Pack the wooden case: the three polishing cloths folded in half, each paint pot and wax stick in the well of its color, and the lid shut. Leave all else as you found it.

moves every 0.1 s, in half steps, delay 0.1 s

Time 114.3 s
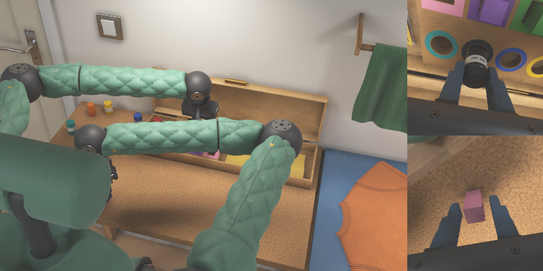C541 R424760479500600500418500557038e549700472 L498752548507597525404500528029e369687518

L499496498
hold
L498496499
hold
hold
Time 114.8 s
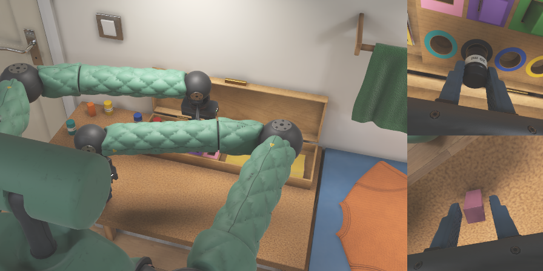C541 R424760479500600500418500557038e549700472 L497752548507597525404500528029e369687518

hold
L503498497
L503500497
L503504497
L501504498
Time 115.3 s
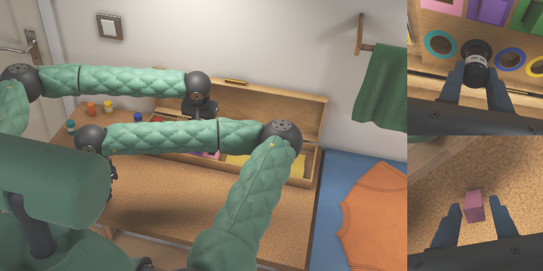C541 R424760479500600500418500557038e549700472 L498752548507597525404500528029e369687518

L501504498
L501504498
L501506498
L501506498
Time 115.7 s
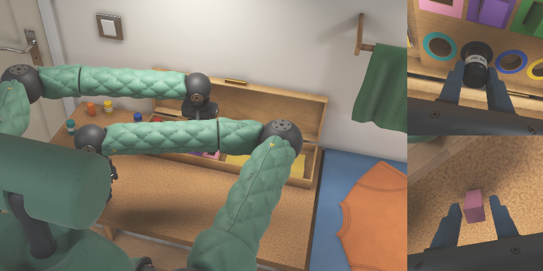C541 R424760479500600500418500557038e549700472 L498754548507597525404500528029e369688518

L501508498
L501508498
L499508498
L499506498
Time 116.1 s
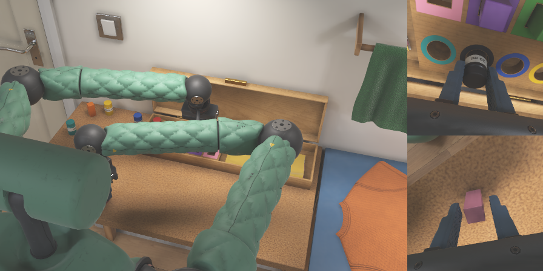C541 R424760479500600500418500557038e549700472 L498756548507597525404500528029e370689518

L501506498e506508500
L501504498
hold
hold
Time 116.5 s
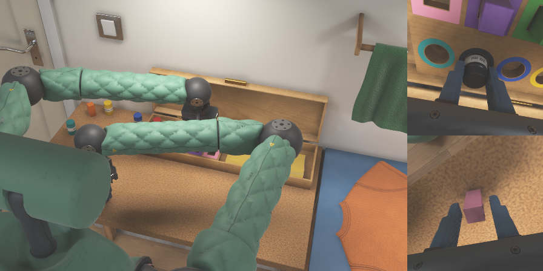C541 R424760479500600500418500557038e549699472 L498758548507596525404500528029e370689518

hold
R499496498500500500496 L501498498498500501510
L501498498500500500509
R501496498500500500496 L501498498500500500500
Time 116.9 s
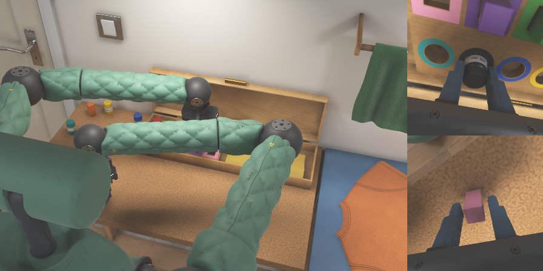C541 R424760479500600500418500557034e549699472 L498758548507597525404500528038e370690518

R501498498
R501498498501500502496
hold
R501496498502500499496
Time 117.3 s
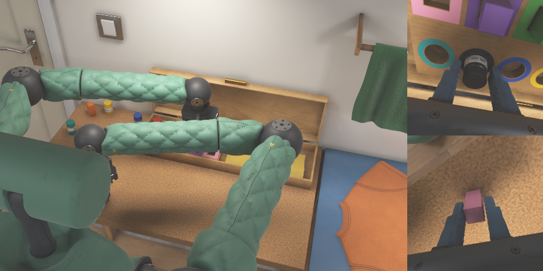C541 R424760479499600500418499557026e549700472 L498758548507597525404500528038e370690518

hold
R499498498500500500496
hold
R501498498 L501498498
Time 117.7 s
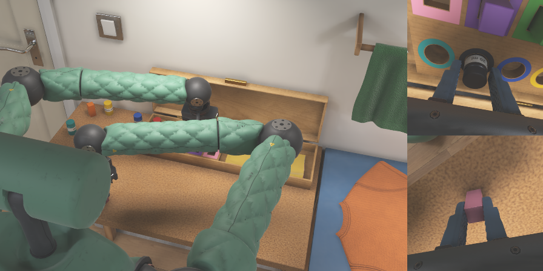C541 R424760479500600500418500557021e549699472 L498758548507597525404500528038e370690518

hold
R501498498500500500496
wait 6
L501480498
L501460498
L498438499
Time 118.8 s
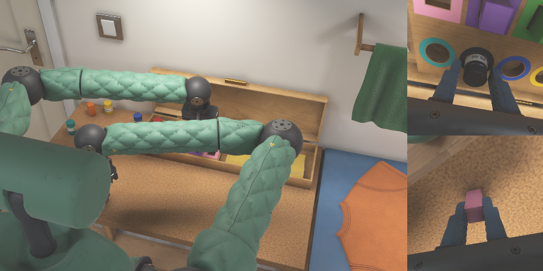C541 R424760479500600500418500557021e549699472 L498756548507597525404500528038e370689518

L489434499e498472499
L473446506
R499494498 L454462513
R499476498 L437482518
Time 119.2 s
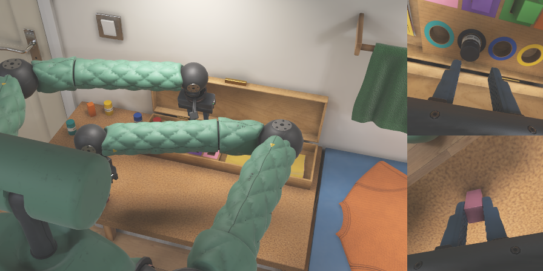C541 R424760479500600500418500557021e549700472 L493744549507597525404500528038e364683518

R502452499500498500500 L427490521500500500503
R506428500502496499500 L423496522e437504491
R514418504502494499500 L423496522
R533430513500494500500 L423494522
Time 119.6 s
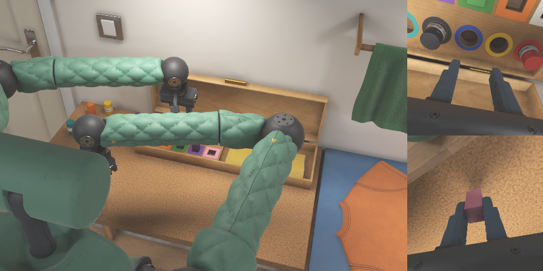C541 R425749480500600501417499555021e549695472 L479743554507597525404500528041e353683516

R553454526500494500500 L425496520
R572478539500492500500 L426496524
R582490545500492500500 L426496524e446504485
R589496547500492500500 L423496522500500500503
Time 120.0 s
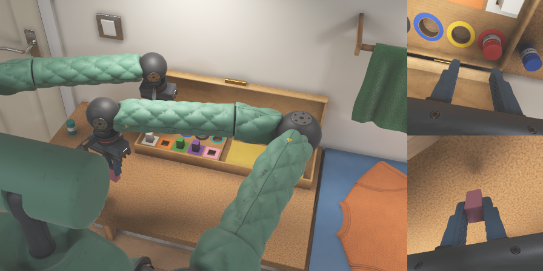C541 R436741487500600500414499551021e558689468 L463743559507597525404500528041e339684513

R586494546499490498500 L425494522
R587496548499490498500 L423496522
R587496550500492500500 L422496525e448508480
R589496547502492499500 L424496524e457504481
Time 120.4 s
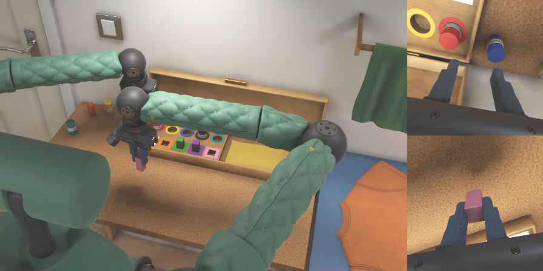C541 R454741497500600500411500545021e572689459 L447743564508597525404500528044e325684508

R591496547502490499500 L427496528e461506482
R589496547500490500500e543504462 L428498533e461512482
R589496549500492500500 L431498541e471510486
R587496548502492499500 L436498544
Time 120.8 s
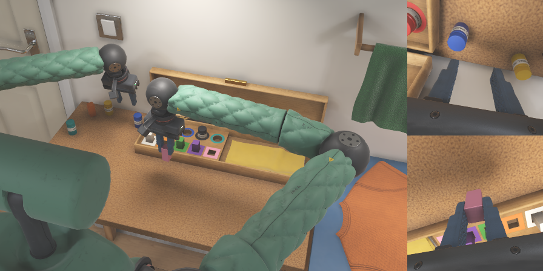C541 R473741507500600500408500539021e583690450 L431743571508597525404500528044e314684503

R586498546502492499500 L436500544
R589494549500492500500 L436500546
R586498546500490500500e522504477 L443508540
R584504546500490500500e519506480 L455524532
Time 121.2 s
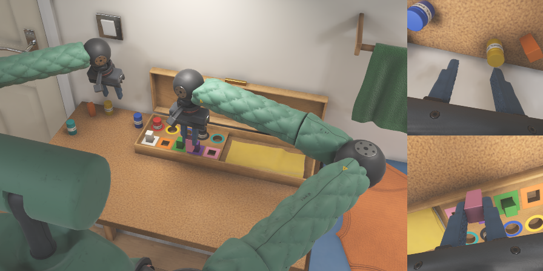C541 R493741519499600500405500532021e593690441 L416744582508597525404500528044e306686499

R574512539502492499500e513508486 L472540519
R556532527 L484558509
R534542517 L495556504
R516546506 L499546498
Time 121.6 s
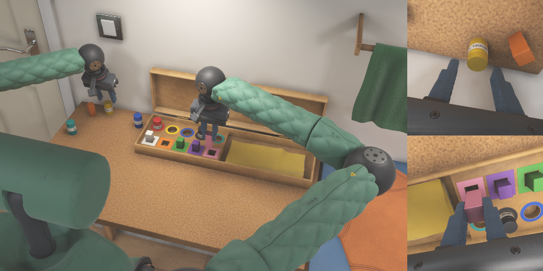C541 R504745525499600500404499528021e595691437 L412753585508597525404500528044e304689498

R506538500500498500500 L501534496
R501520498 L501514496
hold
L501496498
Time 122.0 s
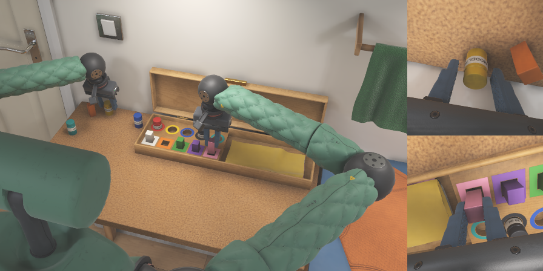C541 R506752526500600500404500528021e596695437 L412760585507597525404500528044e304693498

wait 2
R501498498
R501500498
R501502498
R501504498
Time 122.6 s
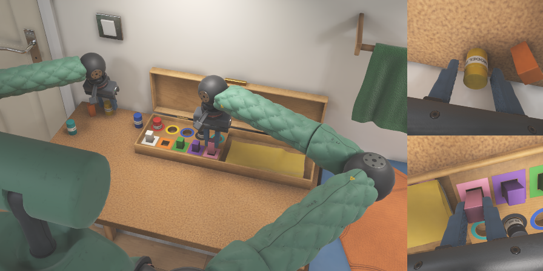C541 R506752526500600500404500528021e596696437 L412760585507597525404500528044e304693498

R501504498
R501504498
R499506498
R499508498
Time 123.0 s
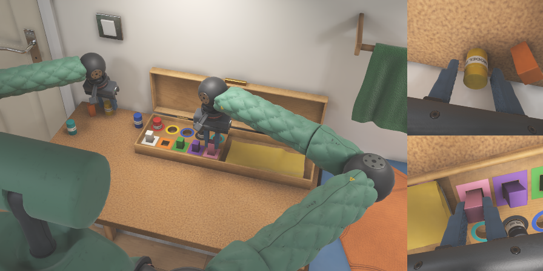C541 R506754526500600500404500528021e596696437 L412760585507597525404500528044e304693498

R501508498
R502506499
R501506498
R501506498
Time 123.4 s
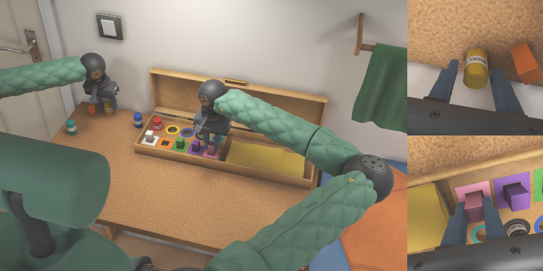C541 R506756526500600500404500528021e596697437 L412760585507597525404500528044e304693498

R501506498
R501504498
hold
hold
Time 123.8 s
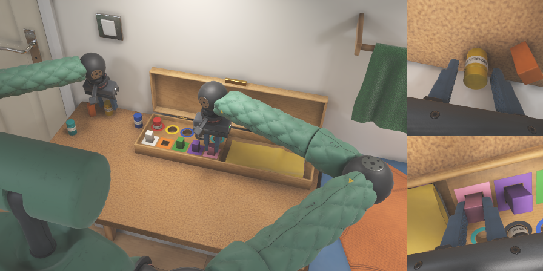C541 R506758526500600500404500528021e596698437 L412760585507597525404500528044e304693498

R499498498500500500511 L501496498500500500496
hold
hold
L499496498500500500496
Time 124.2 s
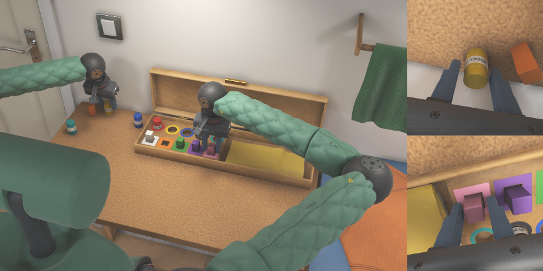C541 R505758526500600500404500528032e596698437 L412760585508597525404500528040e304693498

hold
L501496498501500502496
hold
L501496498502500499496
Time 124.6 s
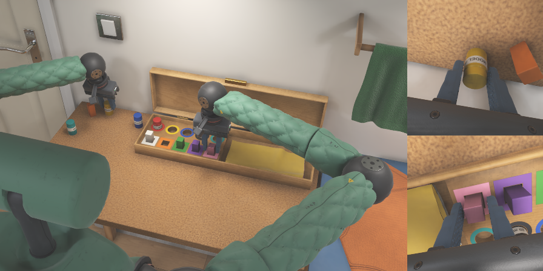C541 R505758526500600500404500528032e596698437 L412760585507597525404500528032e304693498

hold
L499498498500500500496
hold
hold
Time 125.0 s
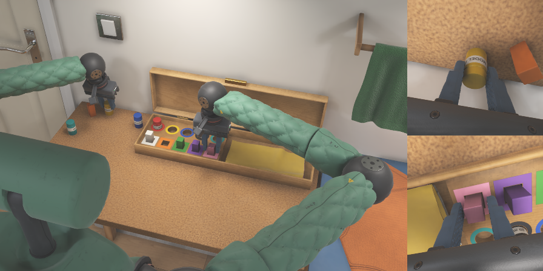C541 R505758526500600500404500528032e596698437 L412760585507597525404500528029e304693498

hold
R501498498
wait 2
R501482498 L501478498e513492509
R503466497 L503456497e515484508
R505446496 L505428496e512476507
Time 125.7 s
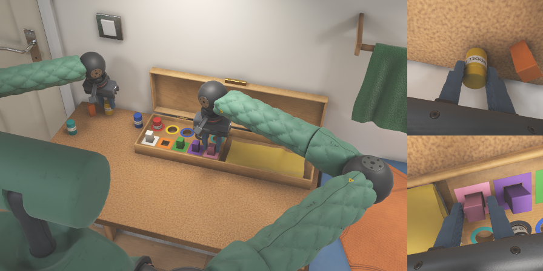C541 R505756526500600500404500528032e596698437 L412758585507597525404500528029e304692498

R508440493502502499504e495478506 L508420491e515478508
R514438492 L518424484e515478508
R524444489504500499509 L532442474
R535456486504500499500 L547466461
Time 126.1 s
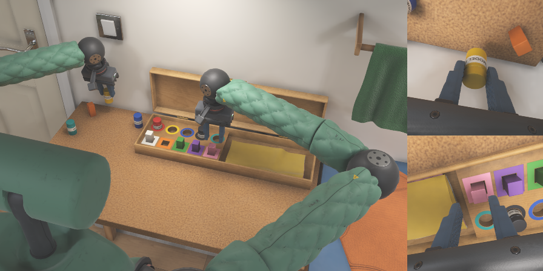C541 R508745525500600501404500529041e597692435 L414743583507597525404500528029e305686498

R544462481505500496507 L561480451
R552466479508500498500 L568490447e540496522
R556468477508500498507 L570492446
R559472474508500498500 L573494450
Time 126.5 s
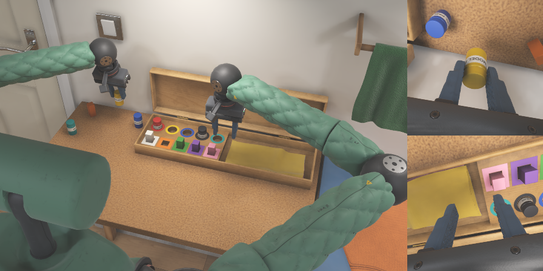C541 R517737522502600506404500528055e603688428 L427740573507597525404500528029e309683501

R557470475508500498506 L577494457
R559472474508500498500e529490450 L581498462e564504533
R560472476508500498507 L584496465e572496533
R560472476508500498500 L583496470
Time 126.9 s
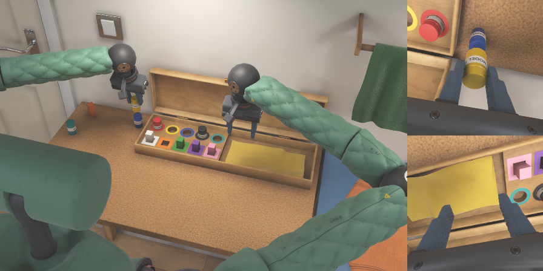C541 R529732517503599511404500528068e610687417 L443740565507597525404500528029e319683505

R561474474508500498507 L583498470
R557472475508500498500 L581498470
R555472476509500495507 L577498471499498498500e576506526
R556472477509500495500 L571508473e573504522
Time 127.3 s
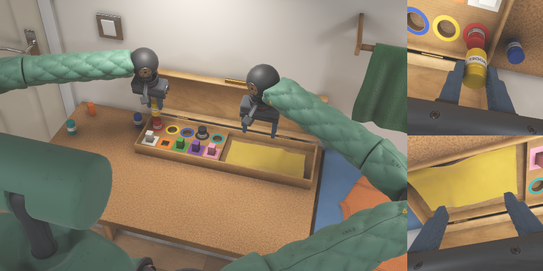C541 R544726511505598518404500528082e617685402 L462740558507597525404500528029e336682512

R555472476508500498505 L560518476
R550474477506500498500 L539534483
R546474480506500498503 L520544490
R533478486506500498500 L507544496
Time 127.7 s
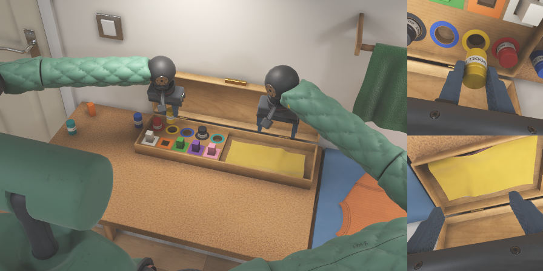C541 R554722507506597522404500528090e620685393 L472745555507597525404500527029e343683514

R524484489 L499536498
R512490492501500498500 L498518499
hold
hold
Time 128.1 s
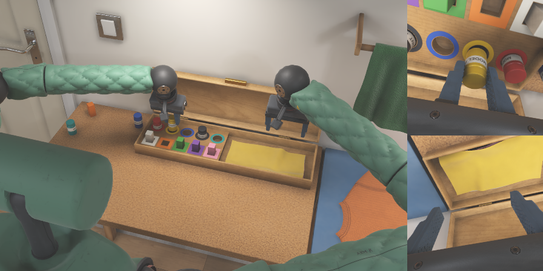C541 R559720506507597525404500528090e622685387 L472752555507597525404500528029e345688515

L498498499
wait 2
R496496499 L496496499
R494496500 L494498500
R494496500
hold
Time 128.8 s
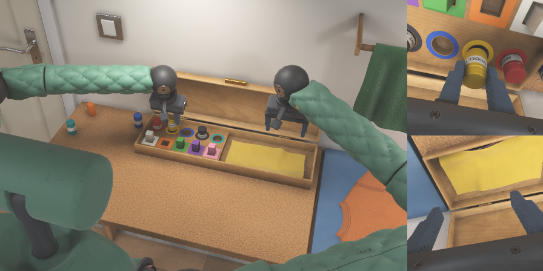C541 R558720506508597525404500528090e622684388 L472752555507597525404500528029e344688515

L498496499
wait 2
L498500499
L498502499
L498502499
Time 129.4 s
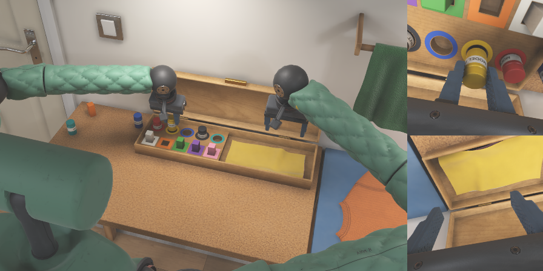C541 R558720506508597525404500528090e622684388 L472752555507597525404500528029e344688515

L498502499
L498504499
L498506499
L498506499
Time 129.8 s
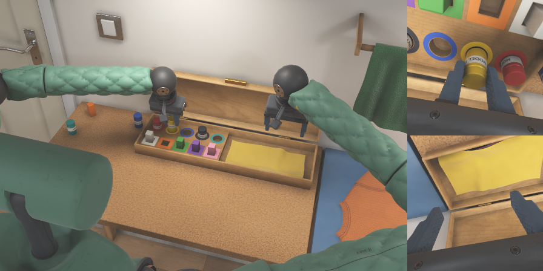C541 R558720506508597525404500528090e622685388 L472754555507597525404500528029e344689515

L498508499e516504504
L498508499e511506503
L498506499
L498508499
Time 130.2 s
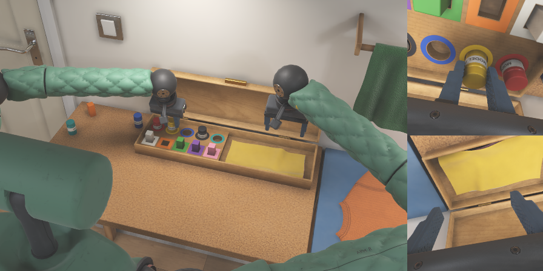C541 R558719506508597525404500528090e622684388 L472756555507597525404500528029e344688515

L498504499
L499504498
hold
L498500499
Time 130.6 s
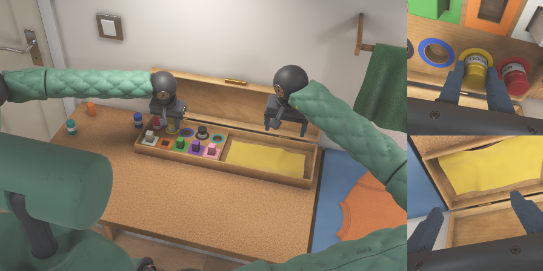C541 R558720506508597525404500528090e622684388 L472758555507597525404500528029e344690515

L498498499
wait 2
L498498499500500500510
L498498499500500500508
hold
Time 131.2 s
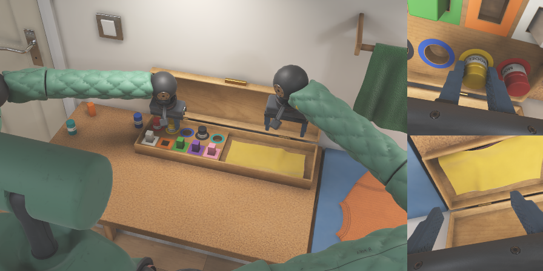C541 R558720506508597525404500528090e622684388 L472758555507597525404500528037e344690515

hold
hold
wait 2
L498482499
L498464499
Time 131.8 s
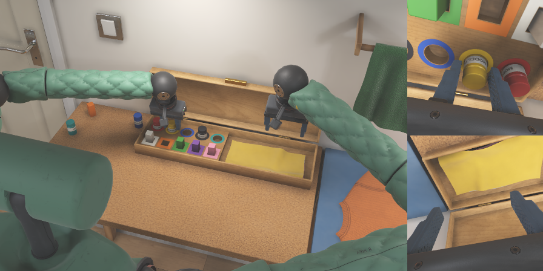C541 R558720506508597525404500528090e622684388 L472758555507597525404500528037e344690515

L496446499
L494438500e506472500
L483444505e498478499
L467458510501500502503e486486496
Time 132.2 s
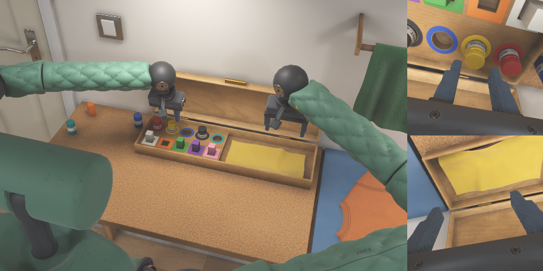C541 R558720506508597525404500528090e622684388 L470746556507597525404500528037e343684514

L451478516e471498492
L440490522500500500504e464506490
L434494525e457508488
L434496523e459508487
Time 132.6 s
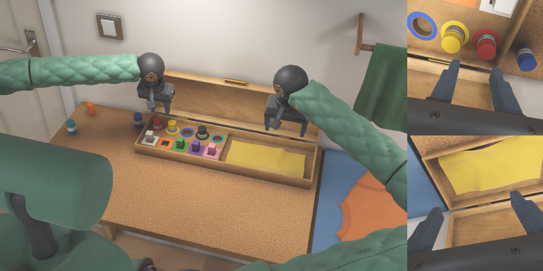C541 R558719506508597525404500528090e622685388 L461743559507597525404500528041e336683512

L434496523e461508486
L436498523500502500503e458510485
L440504522
L447512520
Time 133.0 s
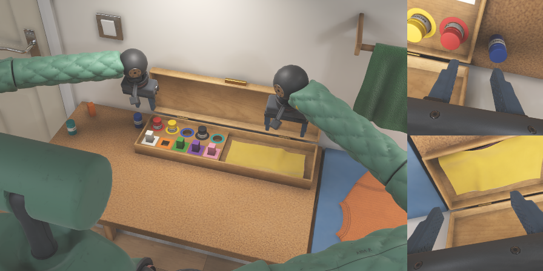C541 R558719506508597525404500528090e622684387 L446744565507597525404500529044e323684508

L462530513
L477546507
L490554501
L494552502e507526504
